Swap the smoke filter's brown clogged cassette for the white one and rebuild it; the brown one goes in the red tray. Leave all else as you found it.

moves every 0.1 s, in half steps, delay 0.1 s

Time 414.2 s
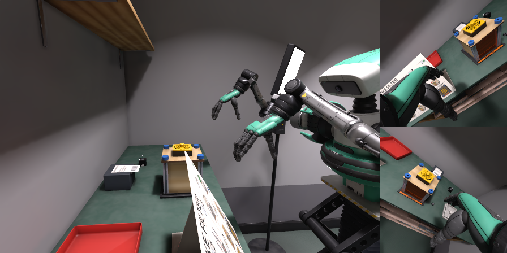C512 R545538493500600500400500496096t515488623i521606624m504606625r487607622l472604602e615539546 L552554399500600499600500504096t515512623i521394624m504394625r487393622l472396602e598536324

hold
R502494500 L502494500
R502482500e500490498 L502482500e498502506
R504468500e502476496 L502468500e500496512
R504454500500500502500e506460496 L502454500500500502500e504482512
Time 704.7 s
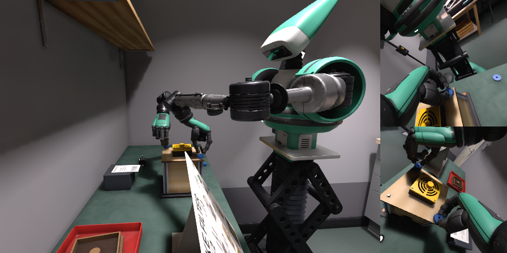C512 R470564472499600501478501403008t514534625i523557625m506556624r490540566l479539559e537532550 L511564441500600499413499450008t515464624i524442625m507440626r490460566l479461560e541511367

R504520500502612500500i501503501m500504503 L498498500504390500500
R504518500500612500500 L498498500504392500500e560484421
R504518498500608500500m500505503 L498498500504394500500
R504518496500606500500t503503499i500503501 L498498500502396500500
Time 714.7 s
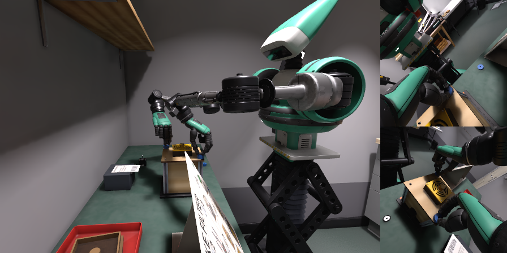C512 R472563473499600499554500416008t515535625i524559626m506558626r490540566l479539559e526526531 L511566442500600500404500527008t515465624i524444625m506441625r490460566l479461560e533505386

R496502500502492498500 Li502494502e500502504
R496502500 L494518495t500499500
Li502492502
hold
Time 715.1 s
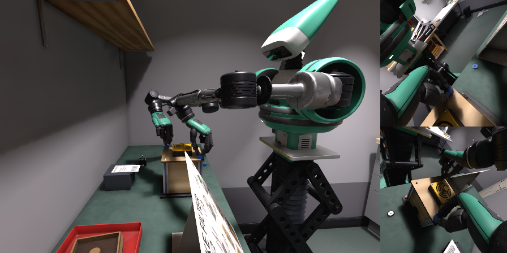C512 R471563473500600500557500418008t515535625i524559626m506558626r490540566l479539559e526525529 L511566442501600499405501530008t515465624i524444625m507441625r490460566l479461560e533505387

Li501492503m500500502
R494502497
R494502495 Li501491503
R494502495
Li502490502m500501501
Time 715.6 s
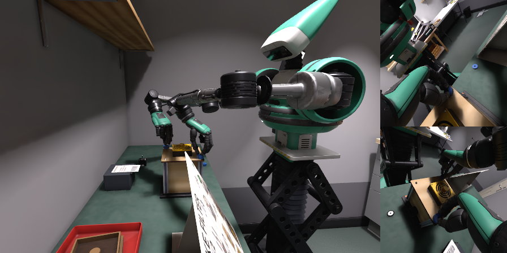C512 R471563472500600500557500418008t515535625i524559626m506558626r490540566l479539559e526525529 L511566442501600499405501531008t515465624i523444625m506441626r490460566l479461560e533505387

hold
Li502490502
R496508498 L496514496i502490502
R496522498 L494498495i501498500
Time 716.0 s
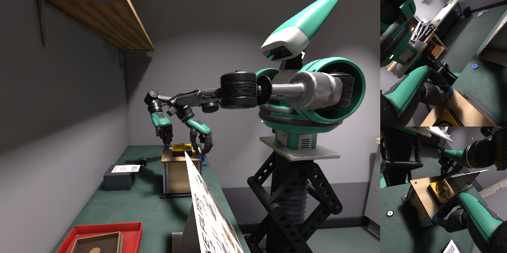C512 R471563472500600500557500418008t515535625i524559626m506558626r490540566l479539559e526525529 L511566442501600500405501531012t515466625i525436627m506442625r490460566l479461560e533505387

R496530500500518500500 L494488497500482502500i499506499e503476490
R498524500502560502500 L496488498500440502500t501499500i499507499e509472467
R502524500502598500500t498500500 L498494500500404500500i499505499m500500499e518492439
R504524502500614500500 L498498500502388498500
